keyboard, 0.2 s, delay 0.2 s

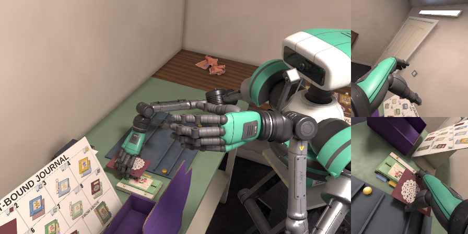R -98 931 1038, 4 99 14, -43 14 -89, 96, tips 2 16 126, 21 132 106, 4 131 108, -12 132 104, -30 123 86. L 51 370 563, -89 11 44, 45 22 86, 96, tips 15 12 123, 21 -106 124, 4 -106 125, -13 -107 122, -28 -104 102. Base. Camera 979, 3 56 83, 100 -6 0

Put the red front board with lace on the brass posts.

R> d12 s18 x10
